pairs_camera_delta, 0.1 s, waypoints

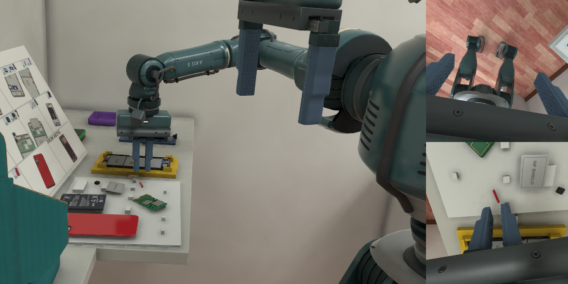R -156 51 997, -8 95 31, -97 0 -24, 13. L 65 -48 477, -8 95 31, -44 -31 84, 110. Camera 421, 8 -95 -31

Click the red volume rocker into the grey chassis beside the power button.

R: position x=+0 y=+17 z=-5 rotation rx=+0.7 ry=-8.2 rz=-2.7 | L: position x=+0 y=+0 z=+0 rotation rx=+0.0 ry=-0.2 rz=-0.1
